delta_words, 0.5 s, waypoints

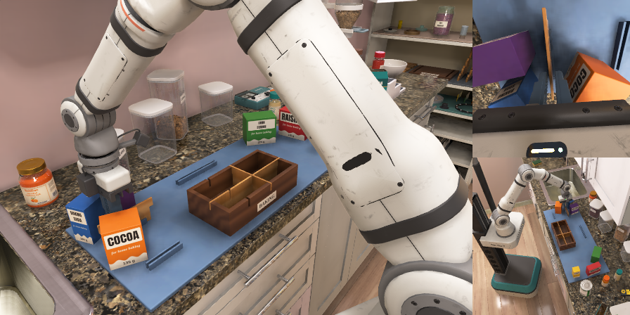R -255 438 559, 0 100 1, 74 0 -67, 12. Camera 503, -1 48 88, 100 2 0

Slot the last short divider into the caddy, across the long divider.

R up 10 tipaway 0 close 12
